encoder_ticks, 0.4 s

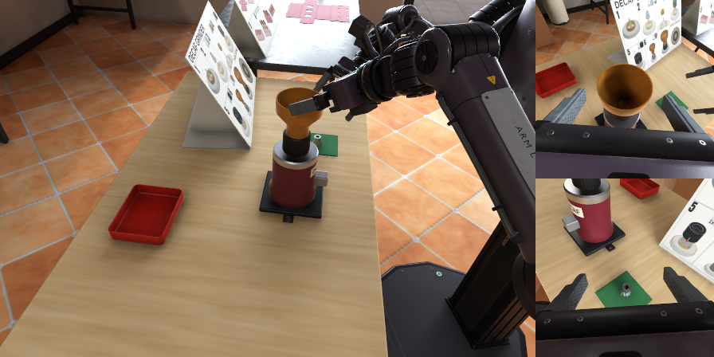R joints -40 37 55 137 -70 -2 -131, 387 -322 130, 69 40 -60, 59 -79 15, 110. L joints 78 28 -58 114 -67 -22 -74, 500 -94 285, 47 -67 -57, -82 -57 -1, 110. Torso joints 662. Base. Camera 693 513 641, -12 -74 -67, -99 15 2
1596,2466,2673,3609,1250,2028,561,110,2935,2366,1392,3340,1288,1797,1211,110,662,0,0,2048

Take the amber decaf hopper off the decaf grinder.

1596,2466,2673,3609,1250,2028,561,110,2917,2320,1353,3276,1342,1764,1154,110,662,0,0,2048
